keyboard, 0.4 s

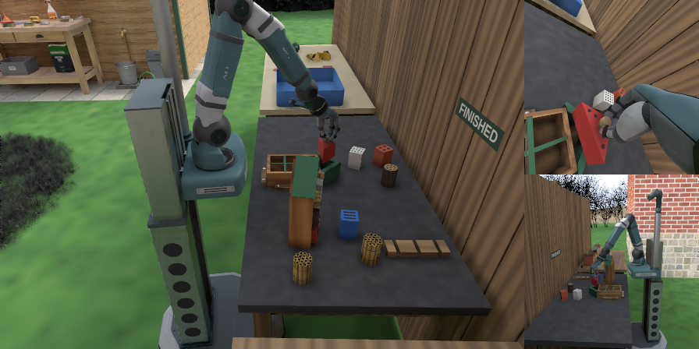R 227 598 1146, 4 100 -8, 83 1 56, 9, tips 15 34 124, 22 62 126, 4 54 124. Base. Camera 1599, -2 55 83, 100 3 0

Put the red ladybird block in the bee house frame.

> a1 f8 w2 x9
